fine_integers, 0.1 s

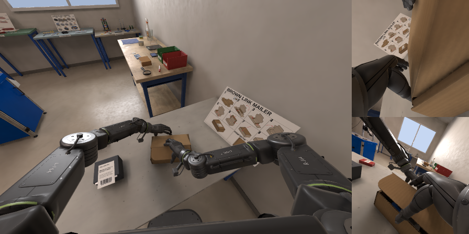R 406 12 141, 20 42 -88, 90 28 34, 81, tips 12 -11 103, 17 82 106, 3 90 105, -11 90 102, -23 88 86. L 569 43 48, 11 -30 -95, -5 95 -31, 81, tips 14 9 103, 18 -89 104, 3 -89 105, -10 -90 102, -24 -88 86. Base. Camera 134 -6 700, 67 -5 -74, -7 -100 0
40566,1224,14102,-16835,-24541,-7300,8060,1230,-1077,10313,1725,8153,10625,287,8967,10505,-1097,9014,10237,-2340,8810,8559,56942,4315,4785,-985,29976,-4718,8060,1377,946,10317,1751,-8940,10407,315,-8946,10544,-1042,-9022,10213,-2368,-8789,8574,0,0,0

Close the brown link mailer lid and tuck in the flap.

40629,1822,13750,-16728,-24715,-7445,8060,1230,-877,10413,1725,8253,10625,287,8763,10505,-1097,8814,10237,-2340,8710,8659,56723,4344,4786,-1090,29886,-4712,8060,1277,946,10317,1743,-8960,10440,321,-9013,10543,-1035,-8966,10219,-2380,-8819,8528,2,8,0
